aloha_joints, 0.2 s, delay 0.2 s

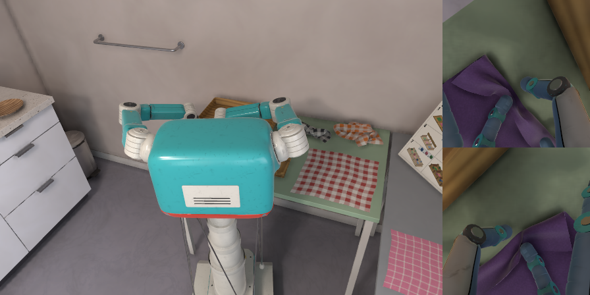R joints 80 16 -85 82 59 -82 -80, 491 -13 18, 35 -14 -93, -91 20 -37, 18, tips 0 -15 123, 90 0 114, 0 16 123, -96 0 108. L joints 74 44 -84 93 63 -58 -117, 546 152 18, 35 -13 -93, 92 -13 36, 18, tips 0 16 123, 96 0 108, 0 -15 123, -93 0 111. Torso joints 425. Base. Camera -897 -175 1095, 77 12 -62, 9 -99 -9
[1.284, 0.774, -1.465, 1.616, 1.108, -1.013, -2.048, 0.14, 0.000, 0.016, 0.123, 0.096, 0.000, 0.108, 0.000, -0.015, 0.123, -0.093, 0.000, 0.111, 1.401, 0.272, -1.486, 1.424, 1.023, -1.439, -1.402, 0.14, 0.000, -0.015, 0.123, 0.090, 0.000, 0.114, 0.000, 0.016, 0.123, -0.096, 0.000, 0.108, 0.425, 0.000, 0.000, 0.000]

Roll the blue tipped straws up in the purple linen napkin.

[1.290, 0.742, -1.461, 1.551, 1.130, -1.004, -2.085, 0.14, 0.000, 0.016, 0.123, 0.096, 0.000, 0.108, 0.000, -0.015, 0.123, -0.096, 0.000, 0.108, 1.398, 0.278, -1.484, 1.389, 1.021, -1.414, -1.436, 0.14, 0.000, -0.016, 0.123, 0.094, 0.000, 0.110, 0.000, 0.016, 0.123, -0.097, 0.000, 0.109, 0.425, 0.000, 0.000, 0.000]
